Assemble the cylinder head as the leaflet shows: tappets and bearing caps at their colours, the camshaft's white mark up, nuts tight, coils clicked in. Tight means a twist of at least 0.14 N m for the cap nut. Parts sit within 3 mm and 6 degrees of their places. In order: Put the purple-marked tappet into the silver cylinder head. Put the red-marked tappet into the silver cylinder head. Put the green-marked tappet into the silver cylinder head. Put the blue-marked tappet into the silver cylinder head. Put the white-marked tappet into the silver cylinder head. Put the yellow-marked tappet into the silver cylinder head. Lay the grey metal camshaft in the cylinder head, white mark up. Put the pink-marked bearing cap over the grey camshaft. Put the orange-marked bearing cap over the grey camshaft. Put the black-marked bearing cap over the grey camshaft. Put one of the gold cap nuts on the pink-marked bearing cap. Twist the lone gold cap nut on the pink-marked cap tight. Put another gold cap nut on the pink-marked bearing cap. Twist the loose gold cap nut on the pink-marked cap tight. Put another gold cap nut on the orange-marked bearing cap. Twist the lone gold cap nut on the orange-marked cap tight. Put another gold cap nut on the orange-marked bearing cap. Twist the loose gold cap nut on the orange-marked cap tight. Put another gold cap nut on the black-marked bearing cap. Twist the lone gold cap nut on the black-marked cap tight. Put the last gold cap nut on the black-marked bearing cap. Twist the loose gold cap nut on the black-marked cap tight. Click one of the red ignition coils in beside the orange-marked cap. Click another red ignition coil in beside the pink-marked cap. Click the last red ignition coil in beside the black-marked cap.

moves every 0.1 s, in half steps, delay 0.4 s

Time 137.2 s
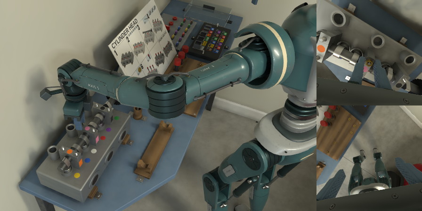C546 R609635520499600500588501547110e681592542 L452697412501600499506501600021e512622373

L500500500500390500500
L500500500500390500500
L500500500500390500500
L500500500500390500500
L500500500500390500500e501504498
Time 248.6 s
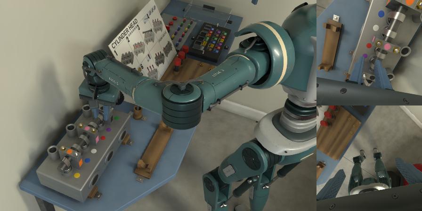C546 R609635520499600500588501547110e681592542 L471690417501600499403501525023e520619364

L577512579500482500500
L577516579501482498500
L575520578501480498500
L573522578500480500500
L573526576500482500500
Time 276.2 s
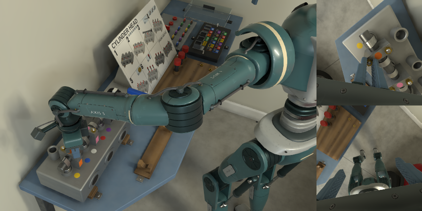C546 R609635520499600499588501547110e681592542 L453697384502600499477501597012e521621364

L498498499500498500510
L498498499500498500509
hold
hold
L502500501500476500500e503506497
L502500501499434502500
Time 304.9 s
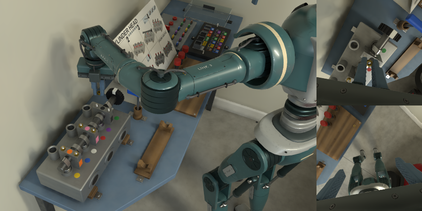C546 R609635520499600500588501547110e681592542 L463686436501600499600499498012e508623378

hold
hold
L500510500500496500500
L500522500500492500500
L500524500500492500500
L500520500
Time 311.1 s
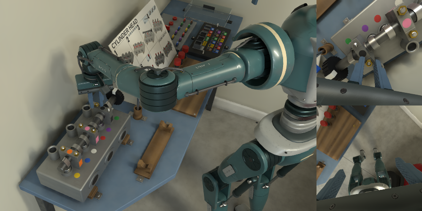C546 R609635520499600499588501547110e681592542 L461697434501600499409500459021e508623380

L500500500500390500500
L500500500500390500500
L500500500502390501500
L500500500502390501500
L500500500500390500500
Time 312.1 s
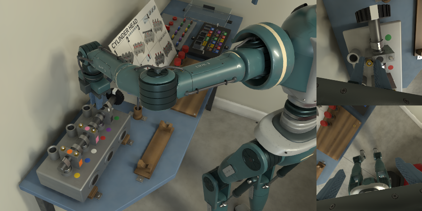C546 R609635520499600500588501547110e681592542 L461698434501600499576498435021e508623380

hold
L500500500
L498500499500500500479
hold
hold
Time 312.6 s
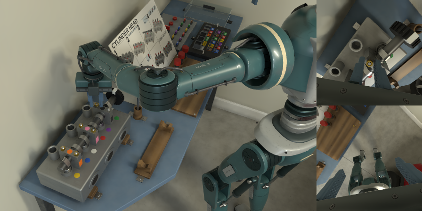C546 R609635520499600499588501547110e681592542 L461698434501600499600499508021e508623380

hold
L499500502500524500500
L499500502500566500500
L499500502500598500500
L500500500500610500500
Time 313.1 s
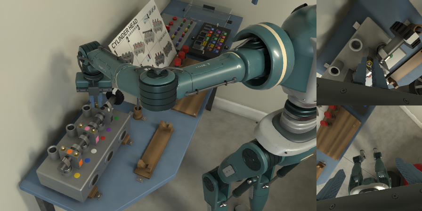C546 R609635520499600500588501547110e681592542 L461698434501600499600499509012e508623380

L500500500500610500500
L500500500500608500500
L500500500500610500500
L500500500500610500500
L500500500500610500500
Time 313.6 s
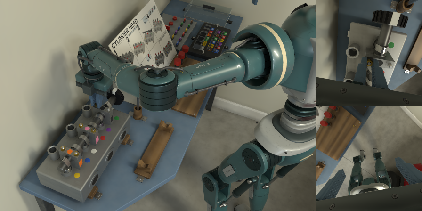C546 R609635520499600500588501547110e681592542 L461698434501600498586498449012e508623380

L500500500500610500500
Re499500502 L500500500500610500500e501508498
L500500500500610500500
L500500500500608500500
L500500500500608500500
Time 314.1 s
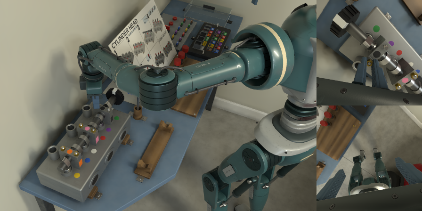C546 R609635520499600500588501547110e681592542 L461698434501600499504499400012e508623380

L500500500500610500500
L500500500500610500500
L500500500500610500500
L500500500500610500500
L500500500500610500500
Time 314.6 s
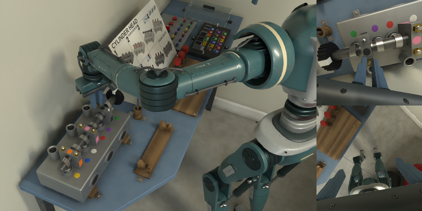C546 R609635520499600500588501547110e681592543 L461698435501600499418500443012e508624380

L500500500500610500500
L498498499500610500500
L498498499500610500500
L498498499500610500500
L498498499499610502500
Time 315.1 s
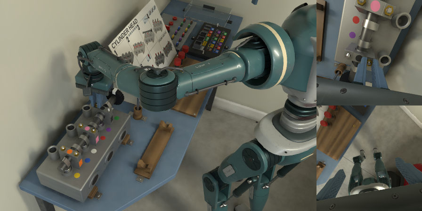C546 R609635520499600499588501547110e681592543 L461698435501600499408501539012e508623380

L498498499499608502500
L498498499500610500500
L498498499500586500500e501506498
Re503492497 L498498499500542500500
L498498499500512500500
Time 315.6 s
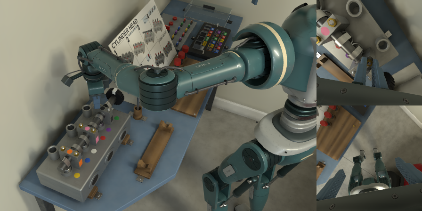C546 R609635520499600500588501547110e681592543 L461698434501600499484501599012e508623380

hold
hold
L498498499499498502510
L498498499499498502509e499506496
hold
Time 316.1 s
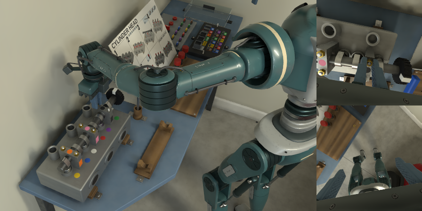C546 R609635520499600500588501547110e681591542 L461698434502600499542500591012e508623380

L501500503
L502502501500476500500
L500500500500434500500
L500500500500402500500
L500500500500392500500
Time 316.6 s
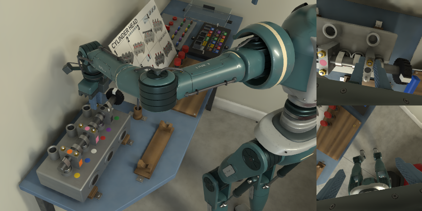C546 R609635520499600499588501547110e681591542 L461697434501600499542501591021e508624380

L500500500500390500500
L500500500500390500500
L500500500502390501500
L500500500500390500500
L500500500500390500500
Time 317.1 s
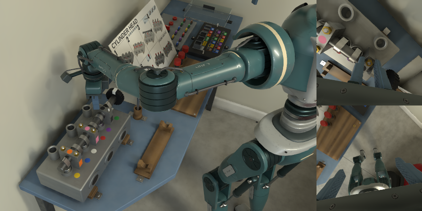C546 R609635520499600500588501547110e681591542 L461698434501600498482502598021e508623380

L500500500500392500500
L500500500500390500500
L500500500500390500500e501506498
L500500500500390500500
L500500500500390500500
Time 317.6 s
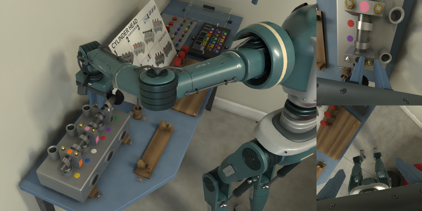C546 R609635520499600500588501547110e681591542 L461698434501600499407502537021e508623380

L500500500500390500500
L502500501500390500500
L500500500500390500500
L500500500500390500500
L500500500500390500500
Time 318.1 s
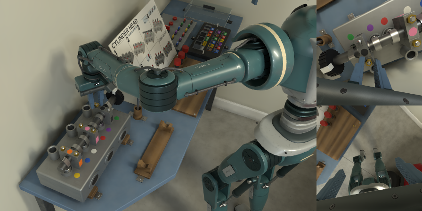C546 R609635520499600499588501547110e681592542 L461698434501600499419500441021e508624380

L499500502502390501500
L500500500502390501500
L500500500500390500500
L500500500500390500500
L500500500500392500500
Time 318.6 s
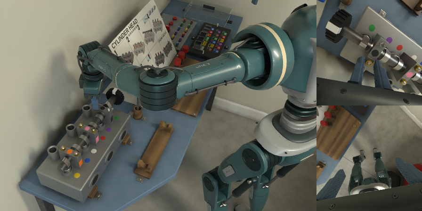C546 R609635520499600500588501547110e681592542 L461698434501600498506498400021e508623380

Re499500502 L501500498500390500500e501506498
L500500500500390500500
L499500502500414500500
L500502500500458500500
L500500500500488500500
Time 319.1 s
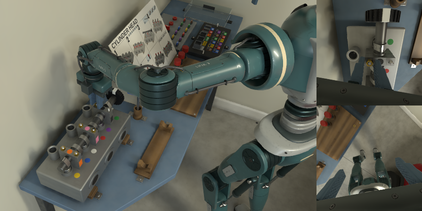C546 R609635520499600500588501547110e681592542 L461698435501600499587499452021e508623380

hold
L500500500500500500479
hold
hold
hold
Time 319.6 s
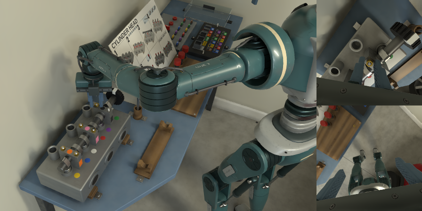C546 R609635520499600499588501547110e681592542 L461698435501600499600499509021e508623380

L500500500500524500500
L500500500500568500500
L500500500500598500500
L500500500500608500500
L500500500500610500500
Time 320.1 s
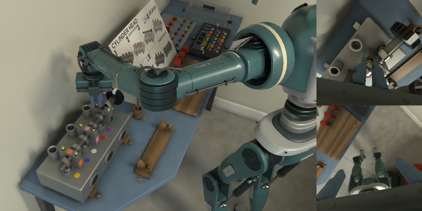C546 R609635520499600500588501547110e681592542 L461698435501600499600499509012e508623380

L500500500500610500500
L500500500500610500500
L500500500500610500500
L500500500500610500500
L500500500500610500500
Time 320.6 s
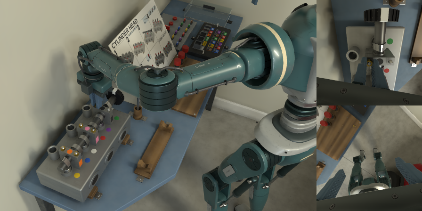C546 R609635520499600500588501547110e681592542 L461698434501600499575498434012e508623380

L500500500500610500500
L500500500500608500500e499506497
L500500500500610500500
L500498500500610500500
L500498500500610500500
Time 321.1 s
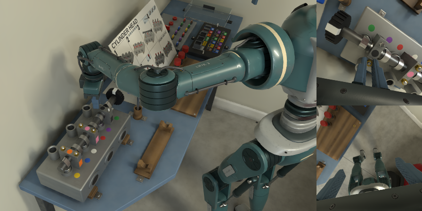C546 R609635520499600500588501547110e681592542 L461698434501600499484499401012e508623380

L500498500500610500500
L500498500500610500500
L500498500500610500500
L500498500500608500500
L500498500500610500500
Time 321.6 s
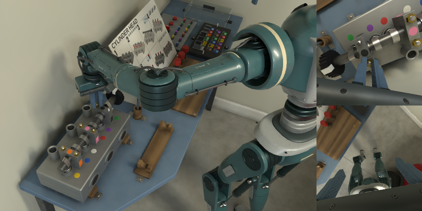C546 R609635520499600499588501547110e681592542 L461698434501600499408501461012e508623380

L500498500500610500500
L500498500500608500500
L500498500500610500500
L500498500500610500500
Re499500502 L500498500500610500500e501506498
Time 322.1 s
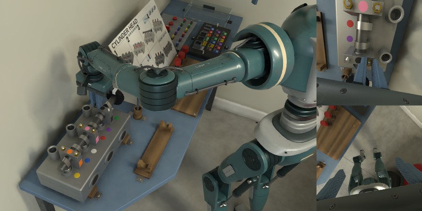C546 R609635520499600500588501547110e681592542 L461698434501600499418502557012e508623380

L500498500500608500500
L500498500500584500500
L500498500500544500500
hold
hold
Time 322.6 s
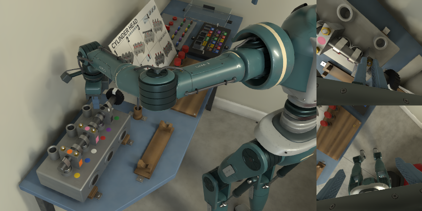C546 R609635520499600499588501547110e681592542 L461698434501600499504501600012e508623380

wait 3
L500496500
hold
hold
L500496500500500500510
L500496500500500500509
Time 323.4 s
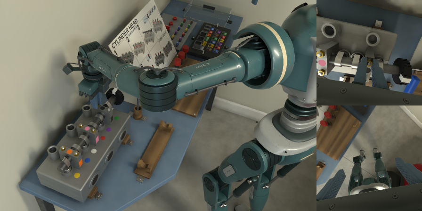C546 R609635520500600499588501547110e681592542 L461698434501600499542501591012e508624380

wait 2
L500502500500476500500
L500500500500432500500
L500500500500402500500
L500500500500392500500
L500500500500390500500
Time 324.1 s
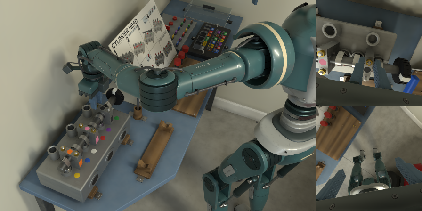C546 R609635520499600500588501547110e681592542 L461697434501600499542501591021e508623380

L500500500500390500500
L500500500500390500500
L500500500500392500500
L500500500500390500500
L500500500500390500500
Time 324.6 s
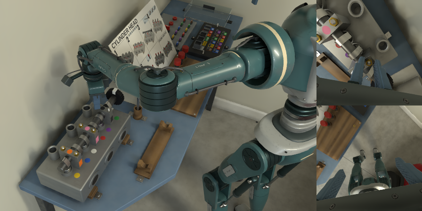C546 R609635520499600500588501547110e681592542 L461697435501600499462501592021e508623380

L502500501500390500500e501506498
L502500501500390500500
L500500500500390500500
L498500499500390500500
L500502500500390500500
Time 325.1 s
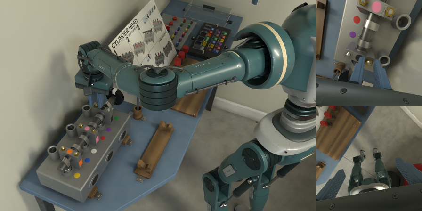C546 R609635520499600500588501547110e681592542 L461697435501600499402501517021e508623380

L500500500500392500500
L500500500500392500500
L500500500500390500500
L500500500502388501500
L500500500502390501500
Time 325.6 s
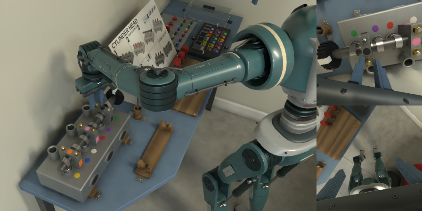C546 R609635520499600500588501547110e681592542 L461697434501600498433499426021e508623380

L500500500500390500500
L500500500500390500500
L500500500500390500500
L500500500500392500500e499506496
L500500500500390500500
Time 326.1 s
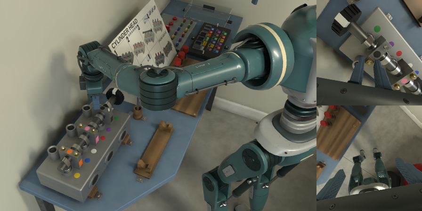C546 R609635520499600500588501547110e681592542 L461697434501600499527499404021e508623380

L499498502500390500500
L500500500500414500500
L500500500500458500500
hold
hold
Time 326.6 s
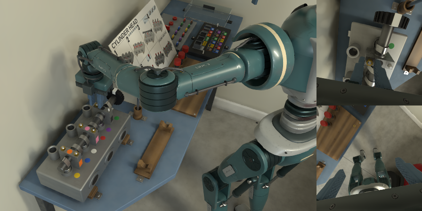C546 R609635520499600500588501547110e681592542 L461697435501600499596499471021e508624380

L502500501500500500479
hold
hold
hold
L500500500500524500500
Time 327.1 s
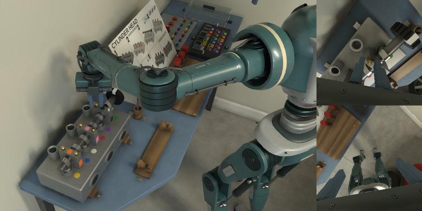C546 R609635520499600500588501547110e681592542 L461697434501600499600499510021e508623380

L500500500500566500500
L500500500500598500500
L500500500500610500500
L498500499500610500500
L498500499500608500500
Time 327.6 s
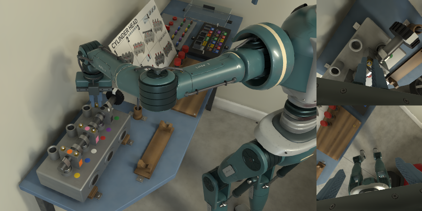C546 R609635520499600499588501547110e681592542 L461697435501600499600499504012e508623380

L498500499500610500500
L498500499500610500500
L498500499500610500500
L498500499500610500500
L498500499500610500500
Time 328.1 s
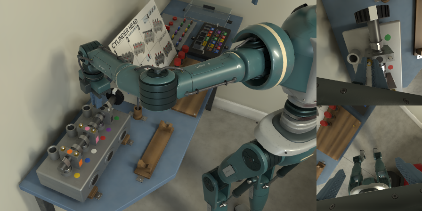C546 R609635520499600500588501547110e681592542 L461697435501600499561498420012e508623380

Re499500502 L498500499500610500500e501508498
L497500501500610500500
L497500501500610500500
L497500501500610500500
L499500502500610500500
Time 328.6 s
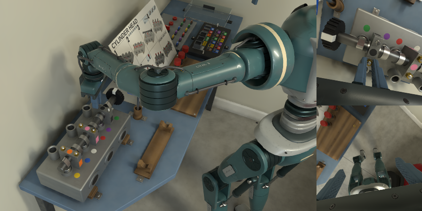C546 R609635520499600500588501547110e681592542 L461697434501600499465499406012e508623380

L499500502500610500500
L499500502500608500500
L499500502500610500500
L499500502500610500500
L499500502500610500500
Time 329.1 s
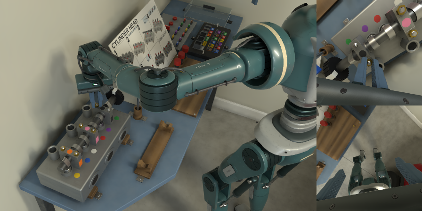C546 R609635520499600500588501547110e681592543 L461697434501600499402501480012e508624380

L500498500500610500500
L500498500500610500500
L500498500500610500500
L500498500500612500500
L500498500500610500500
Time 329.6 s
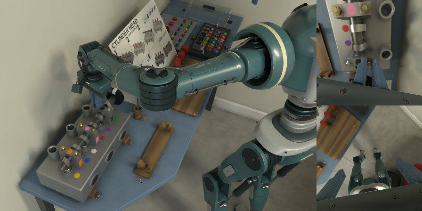C546 R609635520499600500588501547110e681592542 L461698434501600498430502572012e507623380

L500498500500586500500
L500498500500542500500
L500498500500512500500
hold
hold
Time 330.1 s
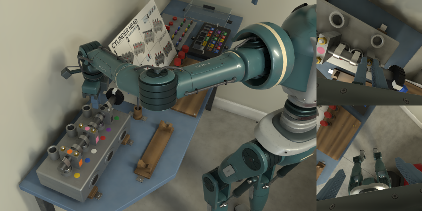C546 R609635520499600500588501547110e681592542 L461698434501600499524501597012e508623380

L500498500500500500510
L500498500500500500509
hold
hold
L500502500500476500500
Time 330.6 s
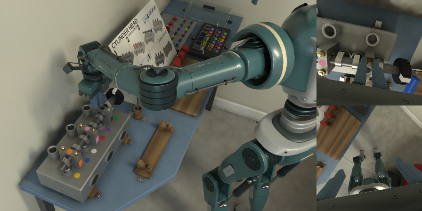C546 R609635520499600500588501547110e681592542 L461698435501600499542501591012e508623380

L500500500500432500500
L500500500500402500500
L500500500500392500500
L500500500500390500500
L502500501500390500500
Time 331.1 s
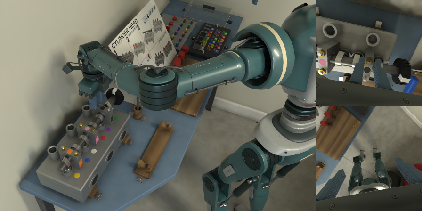C546 R609635520499600500588501547110e681592542 L461697434501600499536501593021e508623380

L502500501500390500500
L500500500500390500500
L500500500500390500500
L500500500500390500500
L500500500500390500500
